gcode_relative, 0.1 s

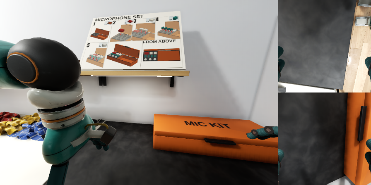R 393 -267 140, 44 1 -90, 90 1 44, 126, tips 0 -75 145, 12 74 146, -12 74 146. L 350 158 109, 13 0 -99, -99 2 -13, 126, tips 0 75 145, 12 -73 146, -12 -74 147. Base. Head 8 12. Camera 201 15 333, 97 14 -21, 14 -99 0

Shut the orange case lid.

G4 P0
